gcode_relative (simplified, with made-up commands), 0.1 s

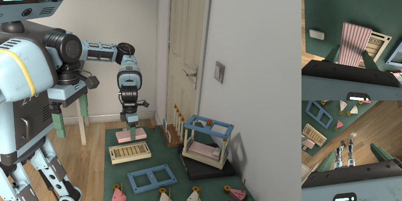R 362 -203 1160, 0 -1 -100, 0 -100 1, 110. L 390 195 876, 0 0 -100, 55 -84 0, 68. Base. Camera 707 -703 1496, -22 88 -43, 97 24 1

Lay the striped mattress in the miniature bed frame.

T2 G91 G1 X4.2 Y-20.4 Z-0.1 A0.1 B0.0 C-0.7 S64.0
